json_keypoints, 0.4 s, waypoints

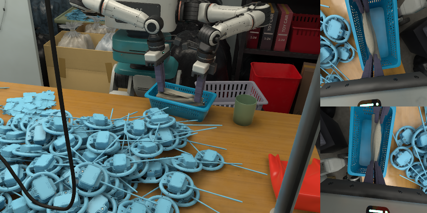R 393 157 97, 4 15 -99, 96 -27 -1, 3. L 431 307 89, -2 -7 -100, -96 27 0, 4. Camera 1611 334 749, -85 -13 -52, -17 99 3
{"right": {"points": [388.6, 138.6, 215.3, 381.9, 160.0, 96.8, 404.3, 153.7, 96.7]}, "left": {"points": [432.7, 314.8, 208.5, 418.9, 310.1, 88.7, 442.5, 303.6, 88.8]}}

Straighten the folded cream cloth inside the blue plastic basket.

{"right": {"points": [388.4, 139.5, 215.9, 382.4, 160.6, 97.3, 403.9, 154.5, 97.3]}, "left": {"points": [433.7, 315.2, 210.3, 420.1, 310.5, 90.5, 443.3, 304.0, 90.6]}}
